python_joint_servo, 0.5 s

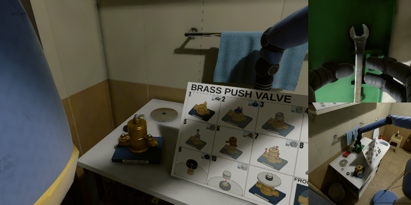R joints 76 40 -104 72 -57 -9 120, 902 -388 820, 16 -2 -99, 99 2 16, 18, tips 0 -21 159, 15 19 161, -15 19 161. Torso joints 873. Camera 69 -281 1276, 84 36 -42, 37 -93 -4
arm.servo_j([1.330, 0.704, -1.819, 1.253, -0.999, -0.157, 2.099])
arm.gripper.move(0.018)
arm.move_thumb(0.000, -0.021, 0.159)
arm.move_index(0.015, 0.019, 0.161)
arm.move_middle(-0.015, 0.019, 0.161)
torso.move(0.873)

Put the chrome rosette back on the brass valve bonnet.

arm.servo_j([1.338, 0.714, -1.814, 1.274, -1.012, -0.163, 2.108])
arm.gripper.move(0.020)
arm.move_thumb(0.000, -0.023, 0.159)
arm.move_index(0.015, 0.020, 0.160)
arm.move_middle(-0.015, 0.020, 0.161)
